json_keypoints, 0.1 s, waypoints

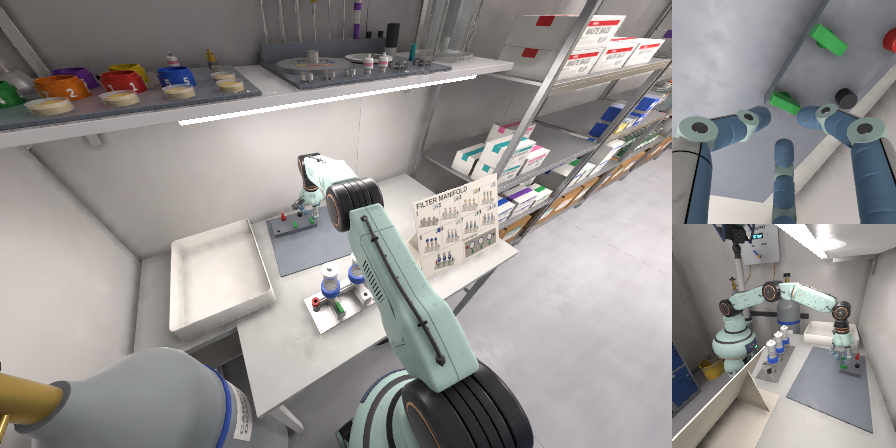R 727 -91 94, 16 -1 -99, 98 -9 16, 27, tips 0 -21 146, 18 11 146, -18 11 147. Base. Camera 40 170 724, 63 -35 -69, -48 -87 0
{"arm": {"points": [707.1, -89.3, 212.6, 703.6, -88.8, 90.3, 749.6, -92.9, 98.0], "thumb": [0.0, -21.3, 146.3], "index": [18.4, 11.0, 146.2], "middle": [-18.4, 10.9, 146.7]}, "base": [0.0, 0.0, 0.000]}

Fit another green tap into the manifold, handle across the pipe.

{"arm": {"points": [706.9, -87.8, 203.8, 703.5, -87.3, 81.5, 749.5, -92.6, 89.2], "thumb": [0.0, -20.6, 146.1], "index": [17.6, 10.3, 146.2], "middle": [-18.1, 10.6, 145.9]}, "base": [0.1, -0.3, 0.000]}
